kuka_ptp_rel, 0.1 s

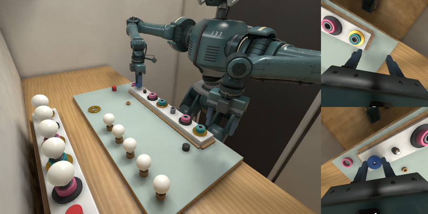R joints 99 64 -108 133 -94 80 -97, 329 -233 902, 0 1 -100, 26 96 1, 40. L joints 116 76 -116 131 -86 86 -112, 331 298 949, 0 0 -100, -26 97 0, 70. Torso joints 370. Base. Camera 775 523 1287, -54 -66 -52, -80 60 5

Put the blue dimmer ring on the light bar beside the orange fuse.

R: PTP_REL {A1 -0.31, A2 -0.08, A3 -0.15, A4 0.00, A5 -0.40, A6 -0.24, A7 0.13}
R: GRIP(30.3)
